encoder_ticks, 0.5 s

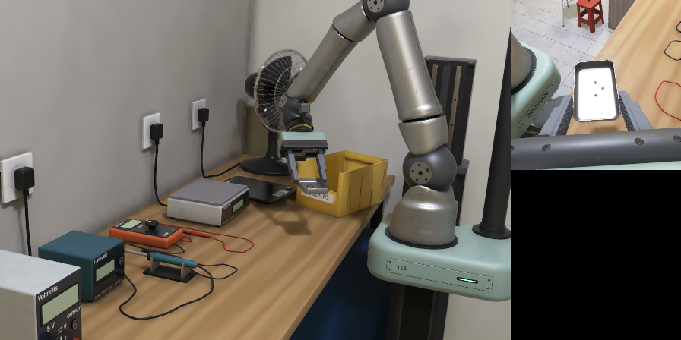R joints 103 16 -8 127 28 81 20, 50 -272 927, 62 42 -66, 55 -83 0, 59. Torso joints 436. Camera 1533 147 1351, -90 -34 -26, -36 93 5
3217,2234,1962,3495,2370,2969,2270,59,436

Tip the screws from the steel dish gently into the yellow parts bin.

3337,2234,1841,3449,2354,3042,2238,50,436
